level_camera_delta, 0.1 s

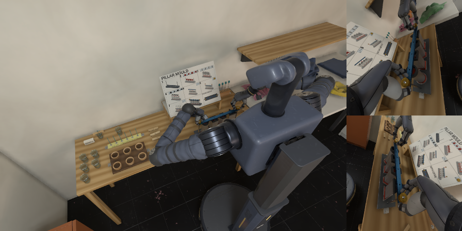R 379 943 942, 1 100 0, -99 1 15, 27, tips 14 26 124, 24 68 125, 6 68 125, -10 43 56, -22 42 51. L 97 941 827, 0 100 0, -57 0 -82, 27, tips 16 -26 124, 24 -68 125, 6 -68 125, -10 -42 58, -22 -41 52. Base. Camera 1097, -6 72 69, 100 8 0

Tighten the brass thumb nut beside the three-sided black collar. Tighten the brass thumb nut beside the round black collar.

R500500501500460500501t500499500i500500500m500500500r500500500l501500500 L501500501500452501499t500500500i500500500m500500500r500500500l500500500 B500500500
